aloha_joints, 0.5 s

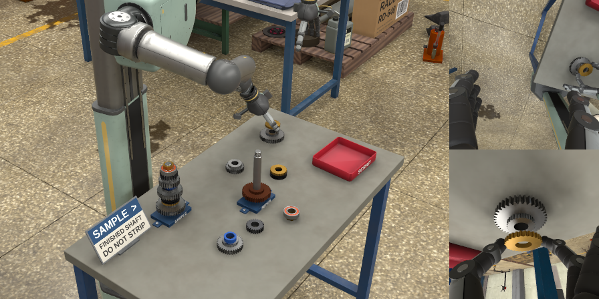R joints 81 4 -111 107 -48 -42 46, 431 148 878, 38 39 -84, -70 71 1, 48, tips 0 -35 145, 23 102 130, 0 31 146, -23 103 128. L joints 142 63 -136 113 -84 20 -138, 453 403 1105, -1 0 -100, 0 -100 0, 126, tips 0 76 145, 23 -74 147, 0 -74 147, -23 -74 147. Torso joints 791. Base. Camera 1087 -1655 2048, -35 75 -56, 91 43 0
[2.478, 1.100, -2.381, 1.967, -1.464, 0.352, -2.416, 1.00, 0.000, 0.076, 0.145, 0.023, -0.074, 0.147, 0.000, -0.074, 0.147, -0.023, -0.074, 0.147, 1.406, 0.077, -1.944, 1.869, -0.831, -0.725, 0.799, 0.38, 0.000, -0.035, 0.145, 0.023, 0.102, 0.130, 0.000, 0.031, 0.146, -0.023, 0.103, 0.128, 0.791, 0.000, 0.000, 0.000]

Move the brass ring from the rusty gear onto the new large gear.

[2.478, 1.099, -2.381, 1.967, -1.464, 0.352, -2.415, 1.00, 0.000, 0.076, 0.145, 0.023, -0.074, 0.147, 0.000, -0.074, 0.147, -0.023, -0.074, 0.147, 1.395, 0.083, -1.956, 1.859, -0.806, -0.728, 0.774, 0.27, 0.000, -0.015, 0.140, 0.023, 0.103, 0.128, 0.000, 0.002, 0.137, -0.023, 0.103, 0.128, 0.791, 0.000, 0.000, 0.000]
